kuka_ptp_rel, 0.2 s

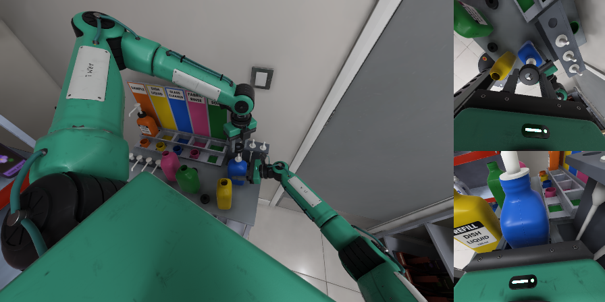R joints 45 2 -73 62 -61 53 -89, 497 239 86, -34 89 -30, 93 36 -1, 62. L joints 114 48 -125 119 97 -68 127, 497 235 270, -1 0 -100, 88 -47 -1, 44. Torso joints 711. Base. Camera 121 44 738, 54 35 -76, 55 -84 0

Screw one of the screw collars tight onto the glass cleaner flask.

R: PTP_REL {A1 -0.14, A2 -0.13, A3 0.05, A4 -0.39, A5 0.04, A6 0.11, A7 -0.36}
R: GRIP(57.5)
L: PTP_REL {A1 -3.27, A2 0.57, A3 1.83, A4 0.01, A5 -2.91, A6 -0.39, A7 1.51}
L: GRIP(39.8)
SET_torso({t1 2.3})
